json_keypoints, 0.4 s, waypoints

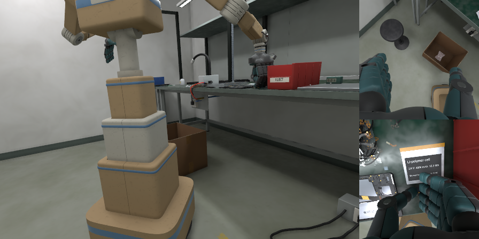R 402 -648 788, 0 -4 -100, -82 -57 2, 3, tips 0 -18 180, 43 11 183, 14 11 183, -14 11 183, -43 11 183. L 607 464 1063, 44 0 -90, -1 -100 0, 156, tips 0 97 180, 43 -93 183, 14 -93 183, -14 -93 183, -43 -93 183. Camera -862 -531 858, 93 31 -22, 30 -95 -7
{"right": {"points": [402.5, -643.3, 907.8, 412.1, -641.9, 787.7, 392.9, -655.0, 788.2], "thumb": [0.0, -18.2, 180.3], "index": [42.7, 10.9, 183.3], "middle": [14.2, 10.8, 183.3], "ring": [-14.2, 10.9, 183.3], "little": [-42.7, 10.8, 183.3]}, "left": {"points": [554.4, 464.0, 1170.7, 606.4, 375.5, 1062.8, 607.5, 551.9, 1062.9], "thumb": [0.0, 96.6, 180.2], "index": [42.7, -93.3, 183.5], "middle": [14.2, -93.3, 183.5], "ring": [-14.2, -93.3, 183.5], "little": [-42.7, -93.3, 183.5]}}

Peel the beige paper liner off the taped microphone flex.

{"right": {"points": [401.7, -642.0, 903.7, 410.6, -641.0, 783.6, 394.0, -652.3, 784.0], "thumb": [0.0, -15.2, 179.3], "index": [42.7, 10.9, 183.4], "middle": [14.2, 10.9, 183.4], "ring": [-14.2, 10.5, 182.2], "little": [-42.7, 10.9, 183.4]}, "left": {"points": [554.4, 463.8, 1170.9, 606.3, 375.4, 1062.9, 607.4, 551.8, 1063.1], "index": [42.7, -93.4, 183.4], "middle": [14.2, -93.4, 183.4], "ring": [-14.2, -93.4, 183.4], "little": [-42.7, -93.4, 183.4]}}
